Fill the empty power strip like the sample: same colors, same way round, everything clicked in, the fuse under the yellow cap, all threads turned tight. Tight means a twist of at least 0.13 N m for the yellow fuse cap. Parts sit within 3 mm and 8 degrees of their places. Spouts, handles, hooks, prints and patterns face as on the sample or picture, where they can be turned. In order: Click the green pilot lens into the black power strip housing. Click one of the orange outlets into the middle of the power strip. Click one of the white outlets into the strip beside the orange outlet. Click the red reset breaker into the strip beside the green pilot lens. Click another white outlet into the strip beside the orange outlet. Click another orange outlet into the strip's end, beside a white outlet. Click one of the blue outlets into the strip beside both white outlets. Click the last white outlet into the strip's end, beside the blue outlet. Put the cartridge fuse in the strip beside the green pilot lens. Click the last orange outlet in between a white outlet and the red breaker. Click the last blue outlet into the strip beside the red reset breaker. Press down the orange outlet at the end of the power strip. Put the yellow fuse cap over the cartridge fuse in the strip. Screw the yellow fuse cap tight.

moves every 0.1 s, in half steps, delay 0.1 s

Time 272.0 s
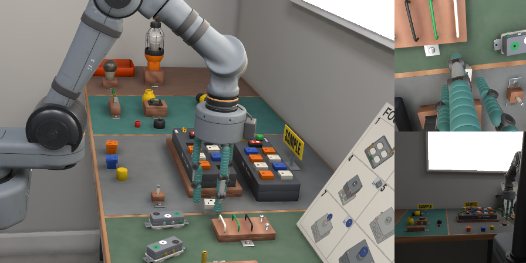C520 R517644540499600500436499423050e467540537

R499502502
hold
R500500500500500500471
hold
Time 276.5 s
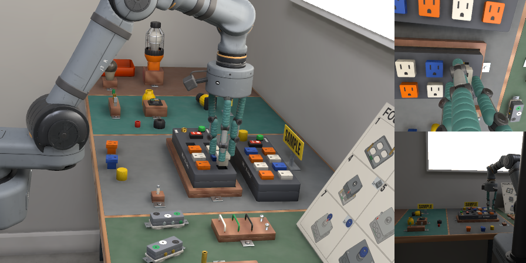C520 R522630572499600499585500447032e470543549

R498512499
R500514500
R500516500
R500518500
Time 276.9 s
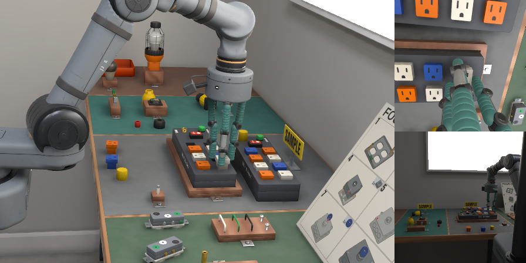C520 R522633572499600499584500446032e471543549

R500516500
hold
R500504500
hold
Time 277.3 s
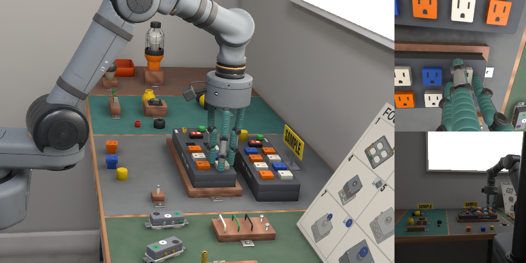C520 R522636572499600499584500446032e471544549

hold
R500514500
R500524500
R500534500
R500542500
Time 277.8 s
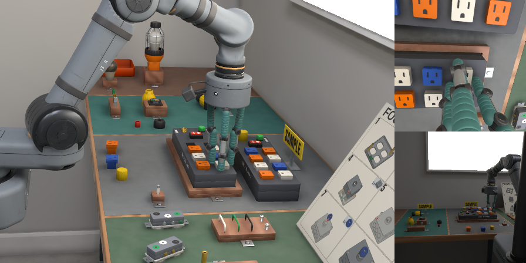C520 R522636572500600499584500446032e472544550

R500544500
R500540500
R500522500
R500504500
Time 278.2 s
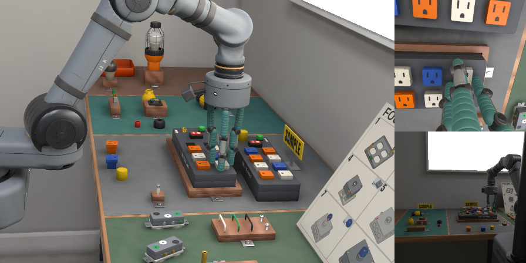C520 R522636572500600499584499446032e472544550

R500500500
hold
hold
R500500500500500503510
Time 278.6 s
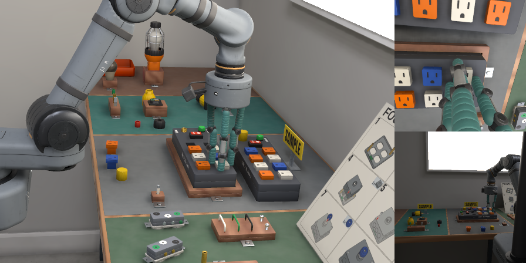C520 R522636572500600499584500446032e471544549

R500500500500500503508
hold
R498500499500500500500
hold
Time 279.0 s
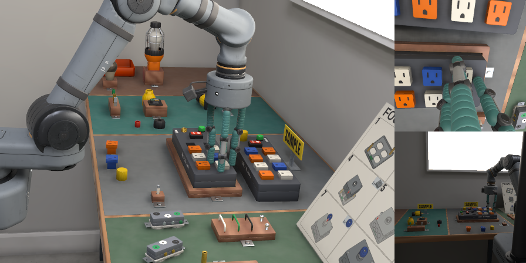C520 R522636572499600499584501446040e471544550

R500500500
hold
hold
hold
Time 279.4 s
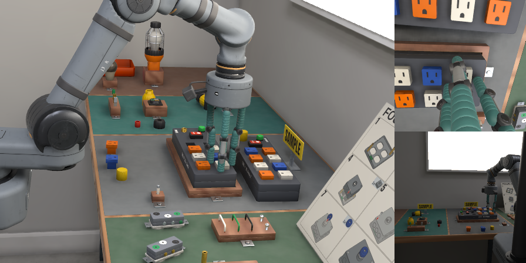C520 R522636572499600499584501446040e471544549

R500486500
R500474500
R501474498
R504484498501500498468
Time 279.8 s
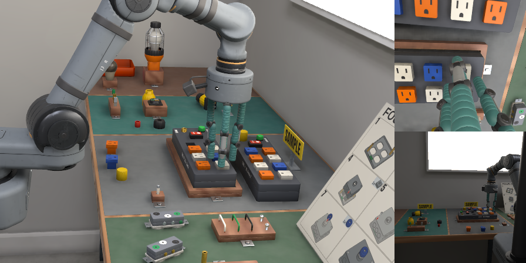C520 R522632572499600499584501446040e471543549

R503498500
R501508498
R500512500
R500512500
